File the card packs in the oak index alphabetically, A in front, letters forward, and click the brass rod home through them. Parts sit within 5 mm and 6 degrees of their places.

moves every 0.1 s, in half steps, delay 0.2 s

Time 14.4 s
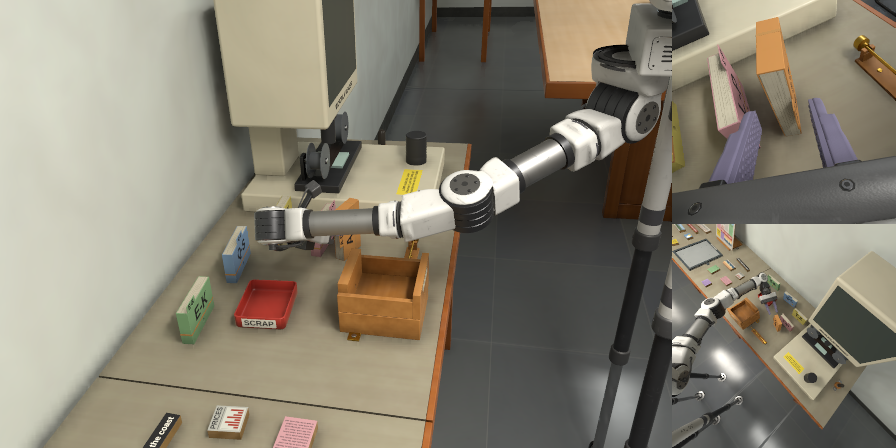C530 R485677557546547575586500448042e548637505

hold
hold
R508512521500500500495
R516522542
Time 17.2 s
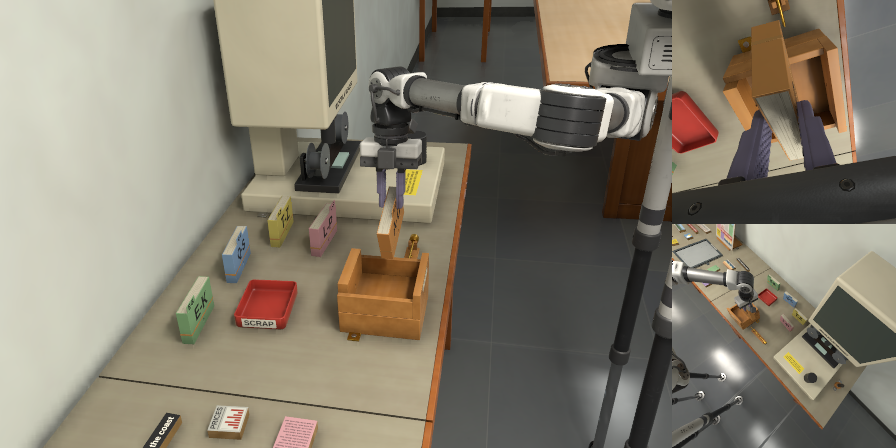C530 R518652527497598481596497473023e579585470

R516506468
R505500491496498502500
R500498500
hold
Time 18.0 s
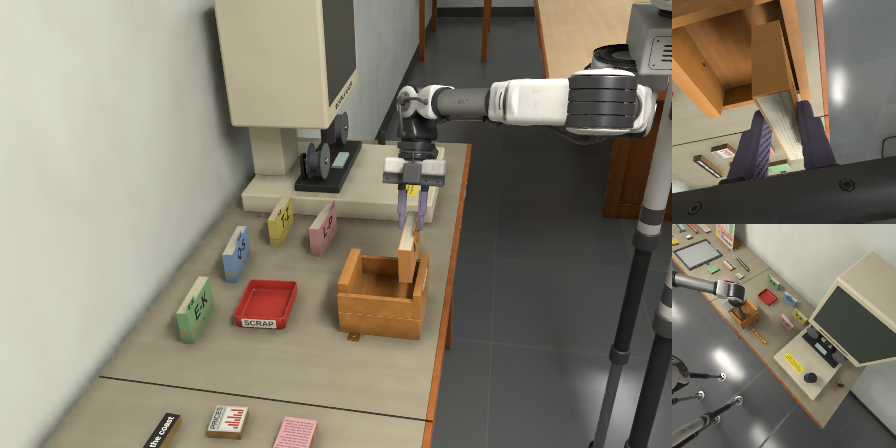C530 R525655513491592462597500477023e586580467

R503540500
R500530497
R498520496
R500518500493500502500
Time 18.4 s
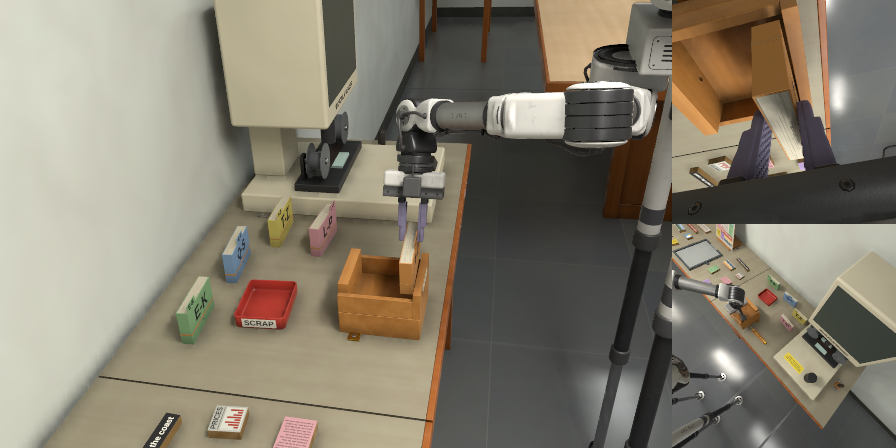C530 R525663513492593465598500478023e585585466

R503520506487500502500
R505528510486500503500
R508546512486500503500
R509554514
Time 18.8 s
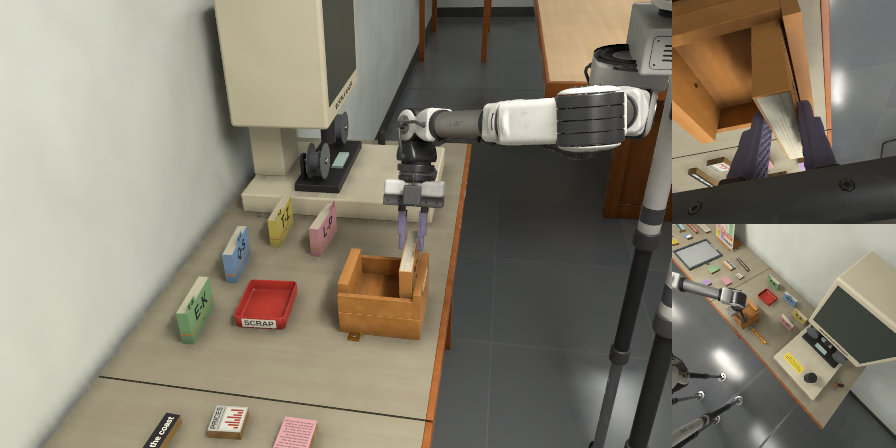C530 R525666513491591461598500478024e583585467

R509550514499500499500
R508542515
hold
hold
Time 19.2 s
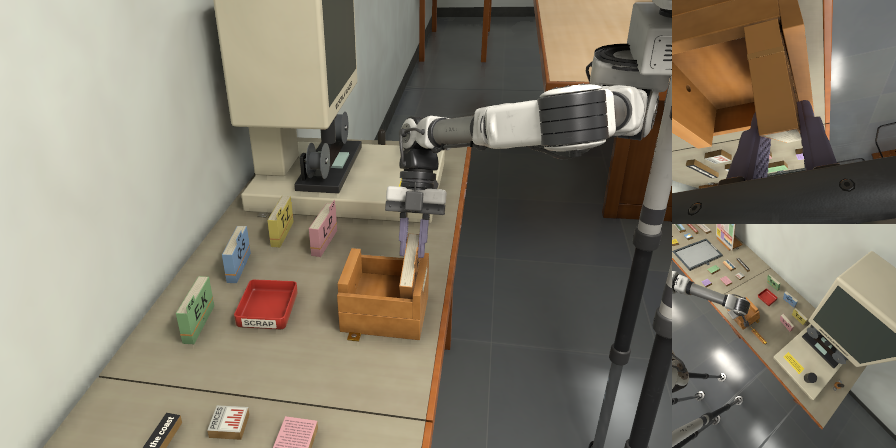C530 R526671513489587452598501479024e577586470

hold
R503508506500500500500
R499492501493500502500
R497484500485502502500
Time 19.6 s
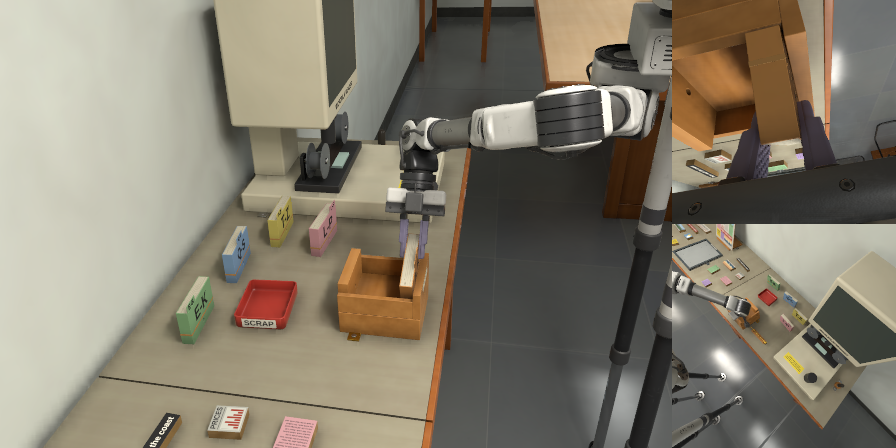C530 R526671513488587452598501479024e577586471

R497480497479500505500
R500484497476500505500
R500490500476500505500
R500494503483500504500
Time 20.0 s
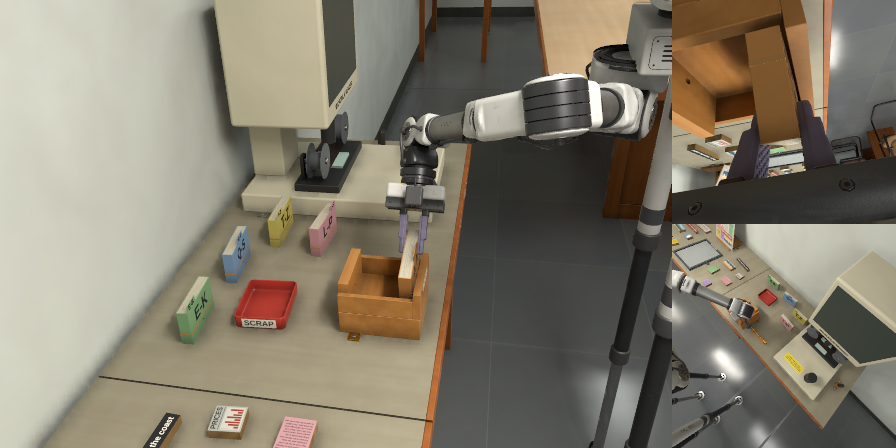C530 R525668513486580442598501478024e574584474

hold
hold
hold
R500500494497500500500
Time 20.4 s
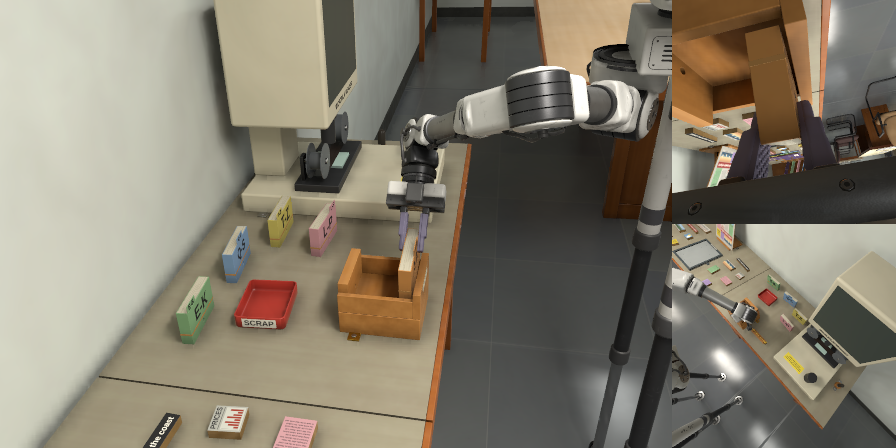C530 R525667513485574435598501478024e569582479

R500502492
R500506494494500500500
R500512500493500502500
R502520504489500503500
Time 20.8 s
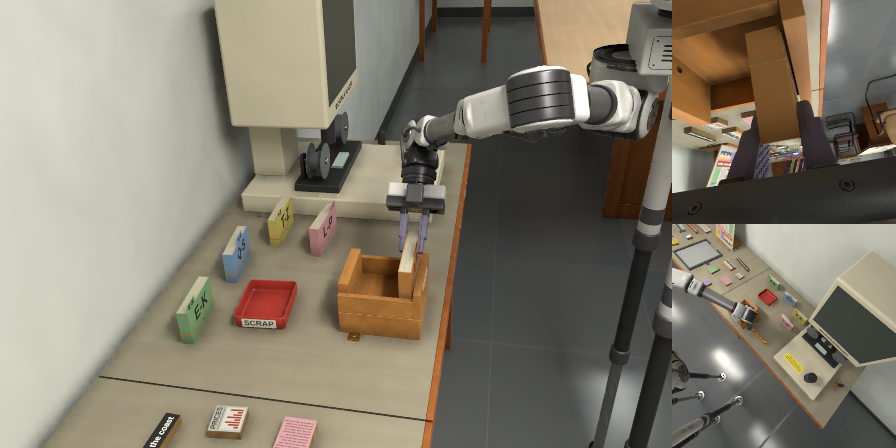C530 R525668512485573434597501478024e569582479

R503522506486500503500
R504522504486500503500
R504520504490500502500
R504516504494500500500
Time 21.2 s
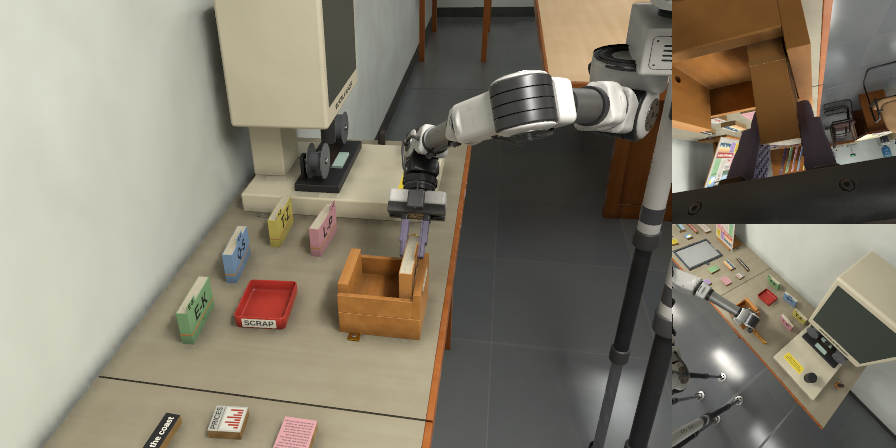C530 R526672513483567428597500478024e564585482

R503510503
hold
R503502500
hold
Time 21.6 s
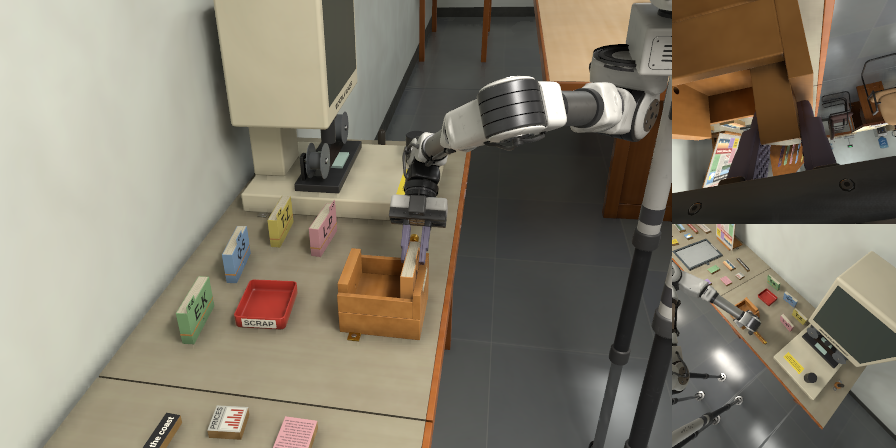C530 R526675514483564425597501478024e560588485

hold
R503500500500500500510
R501500501500500500508
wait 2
R500496500
R500474500e510490492
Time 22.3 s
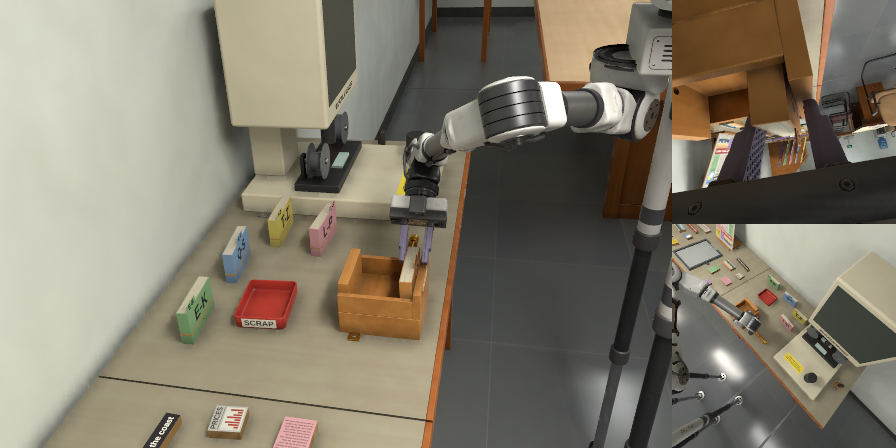C530 R526675514483564425598501478034e560588485

R497450500501500499506e517472494
R478450510507500498500e515470495
R453464519514500497500
R426490530524498495500
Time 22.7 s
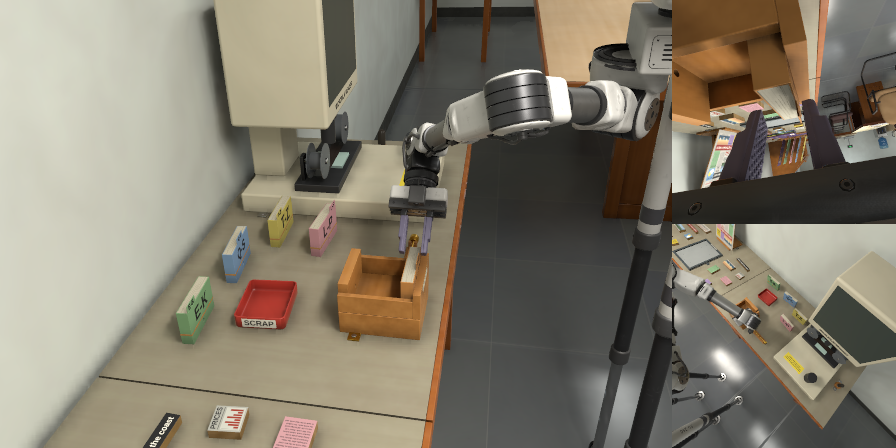C530 R524667515483566427597501478038e563583484

R408508535529498494500
R401518540532498494500
R400520541532500494500
R401520543532500494500
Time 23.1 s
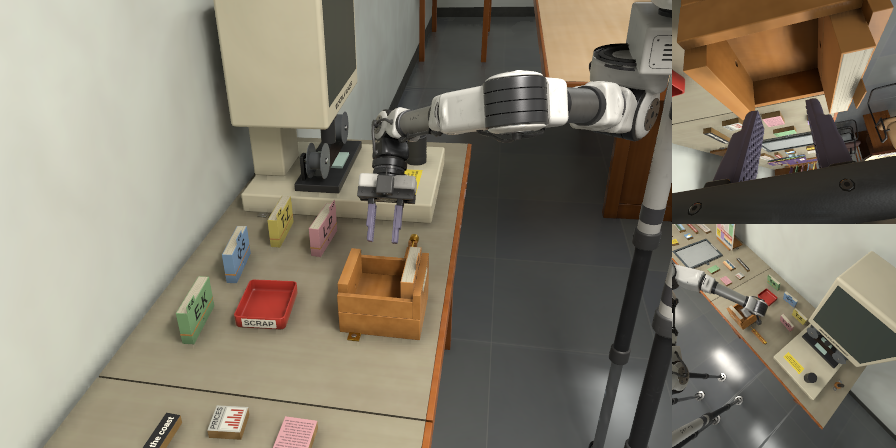C530 R509666521487578439598501479038e561585485

R401518543532500494500e467554524
R401518543532500494500e465552533
R401520543532498494500e465548541
R401518543532498494500
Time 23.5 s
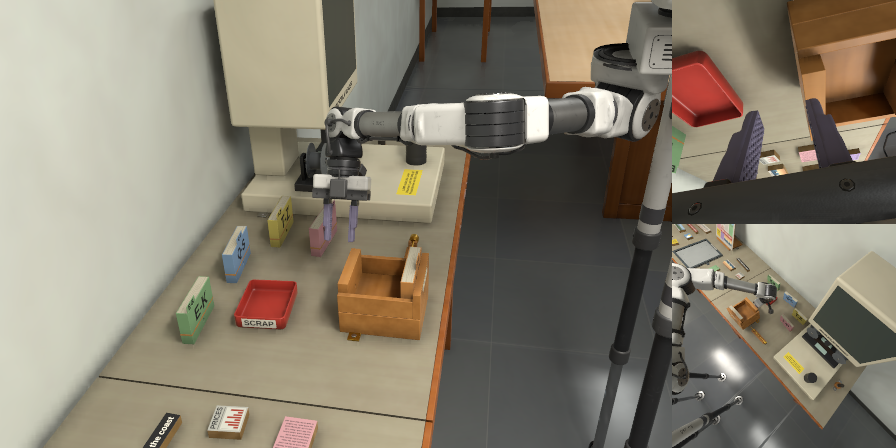C530 R488670530492591460598500480038e555594489

R400516544532500494500
R401516543532500494500
R406516541531498496500
R424514533525498496500
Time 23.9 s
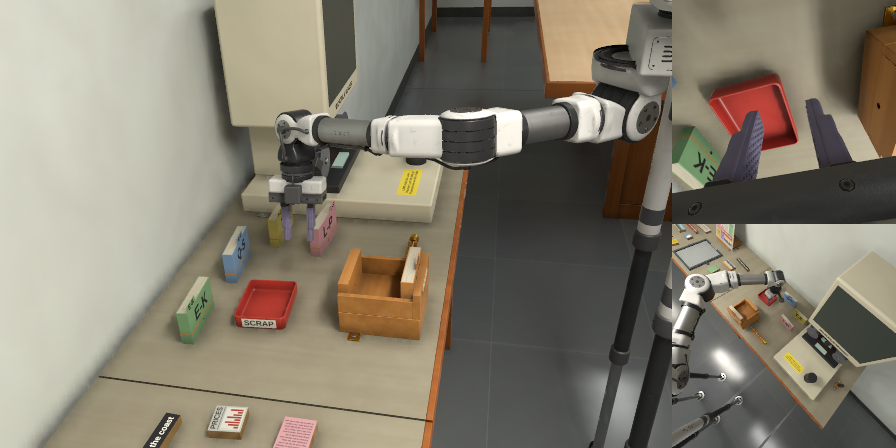C530 R466673540497598483598500481038e546604501

R445510525518500498500
R471506514
hold
R499502499500500500500
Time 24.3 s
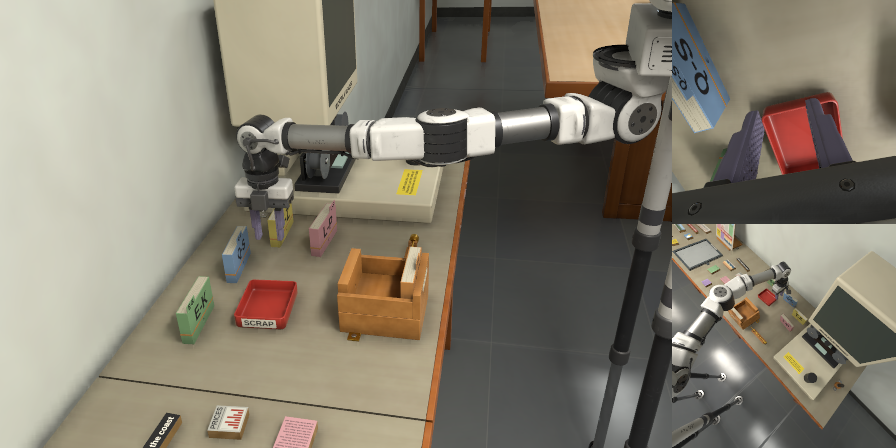C530 R452675546500600500598500482038e539612522

hold
hold
hold
R500500500 B502504500
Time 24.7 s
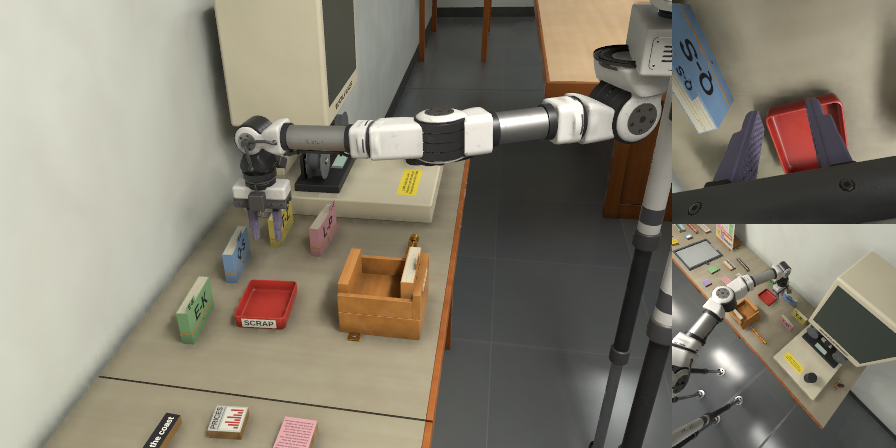C530 R451676546500600500598500482038e538612523

B507511500
B512519500
B516526500
B519532500
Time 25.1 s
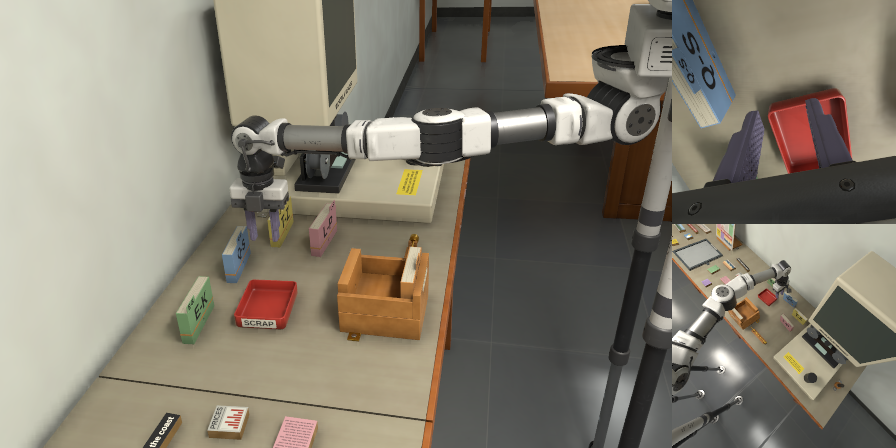C530 R448675543500600500598500482038e535612520

B521536500
B523538500
B524538500
B523538501
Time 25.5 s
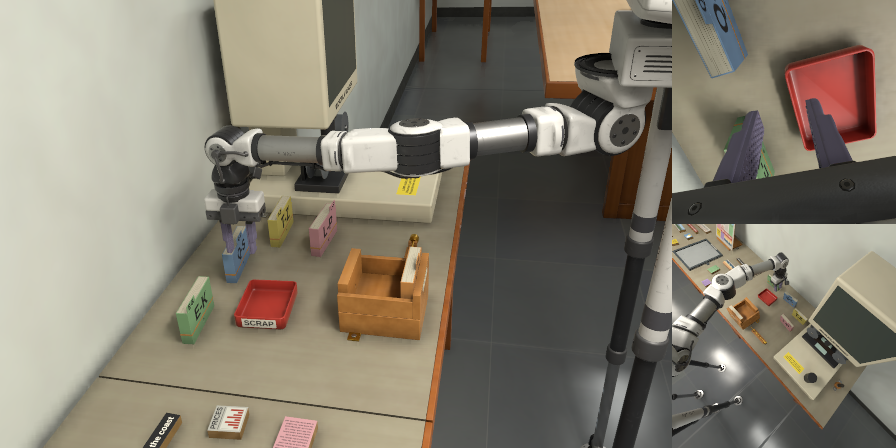C530 R437676532500600500598500482038e526612511

B521535501
B519531500
B516525500
B511519500
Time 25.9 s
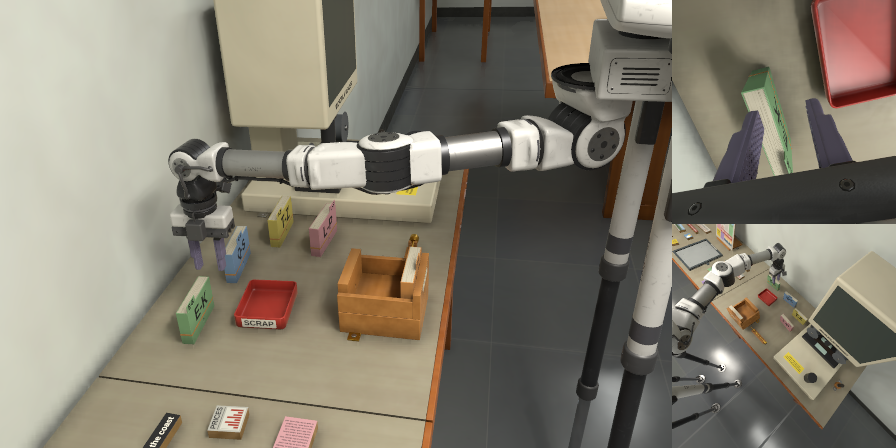C530 R422676518500600500598500482038e510612495

B507511500
hold
hold
hold
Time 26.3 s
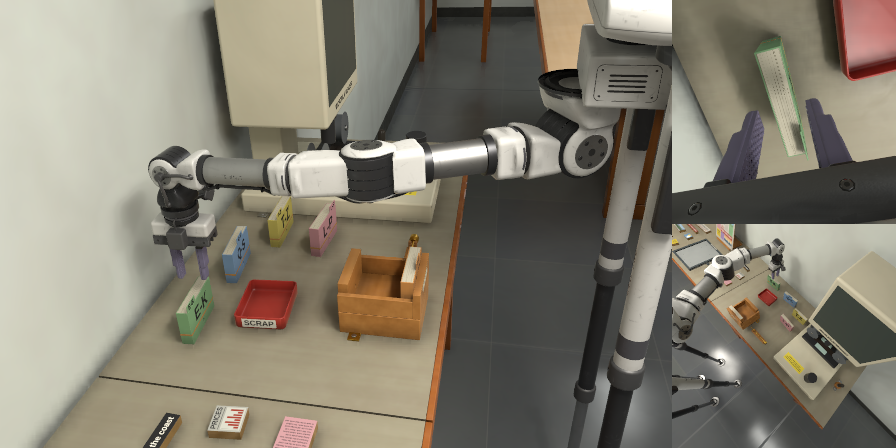C530 R418676513500600500598500482038e505612490

hold
hold
hold
hold
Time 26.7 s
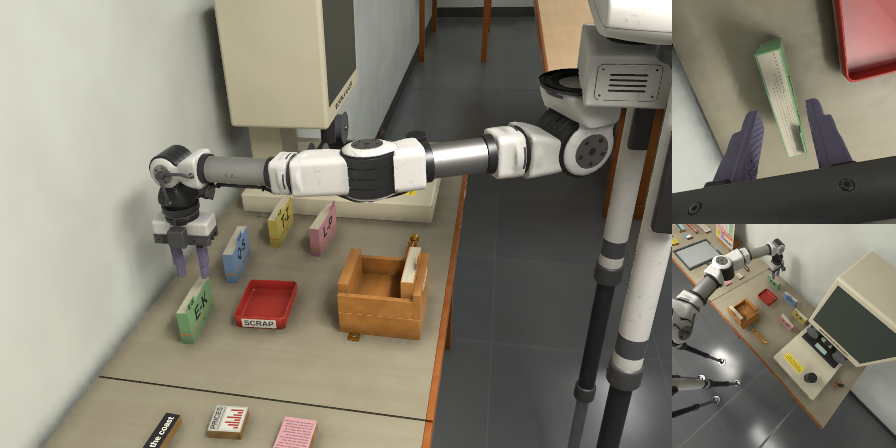C530 R418676514500600500598500482038e505612490

R497522494500498500500
R494542489500496500500
R495550490
R497540494
R500524497
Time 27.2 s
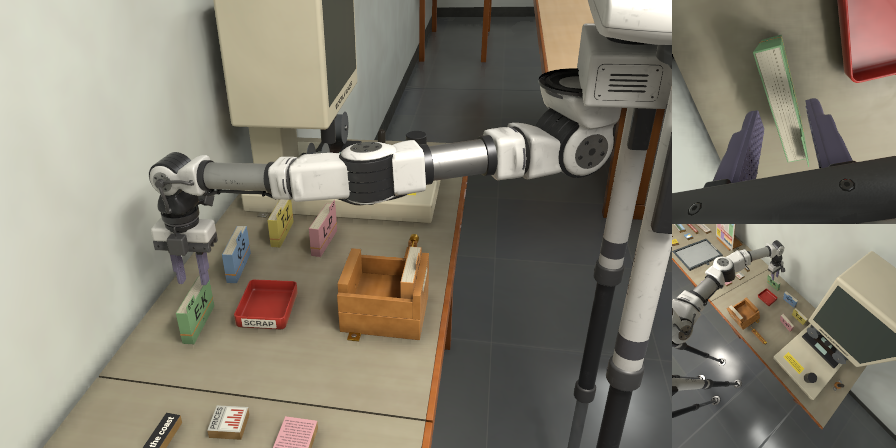C530 R417681512500600500599500484038e505616492

hold
hold
R500500500500498500462
hold
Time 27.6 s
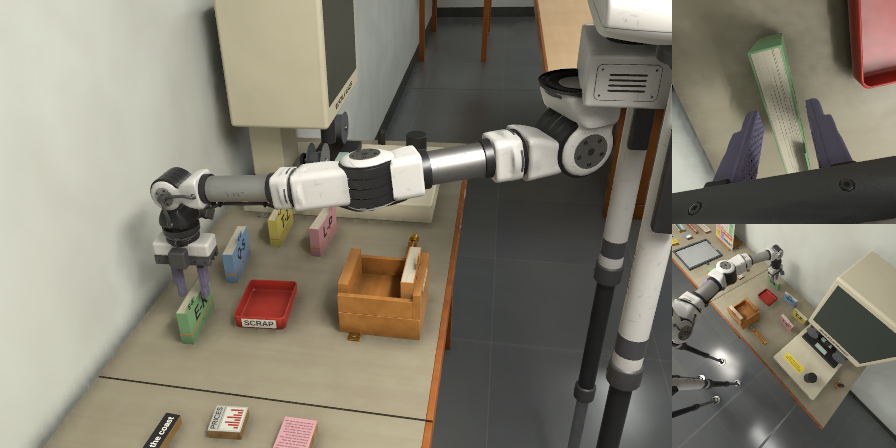C530 R417686512500600500599500484038e505618493

hold
hold
hold
hold
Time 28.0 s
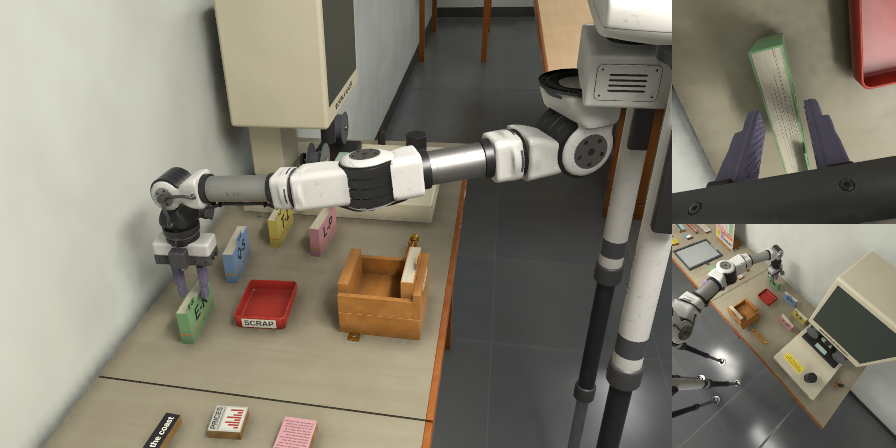C530 R417686512500600500599500485028e505618493

R500494500
R509470502
R521444503
R547434502499502501500
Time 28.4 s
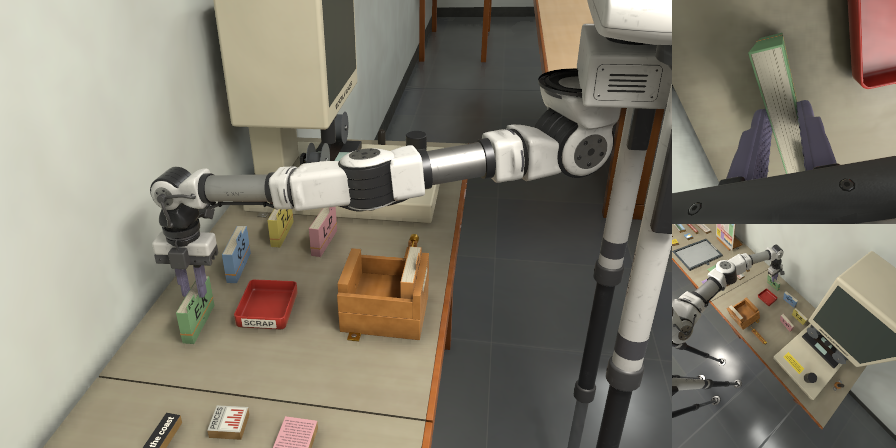C530 R417685512500600500599500485024e505618493

R571440505
R591452507500502500500
R600462510499502499500
R602466509499502499500
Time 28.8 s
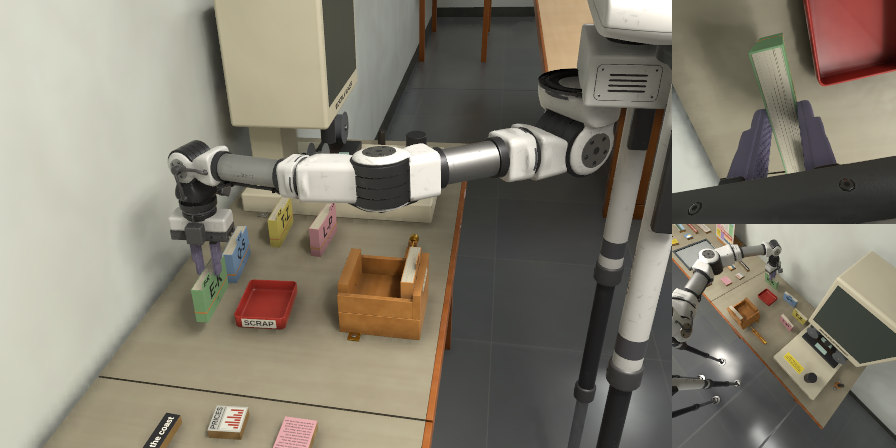C530 R429672513499600499599501484024e509610476

R602468509499502499500
R602468509499502499500
R602468509499502499500
R602466509497502500500
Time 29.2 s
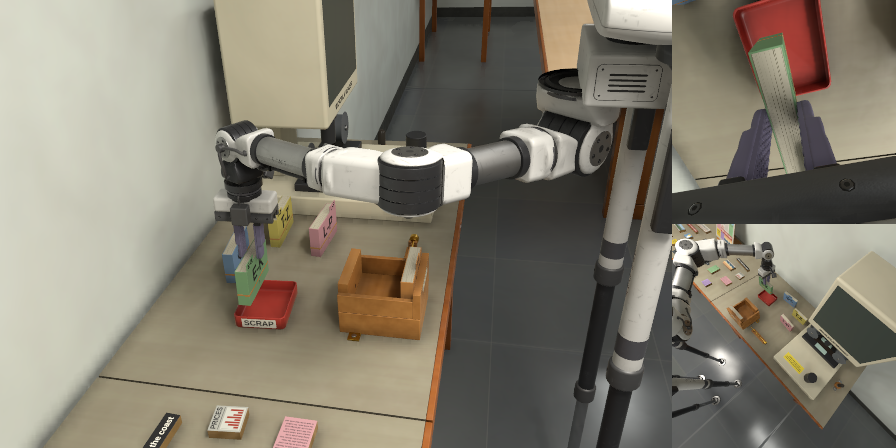C530 R451665514499600497598500482024e519603459

R602466509497502500500
R602468509499502499500
R601468511499502499500
R601468511499502499500
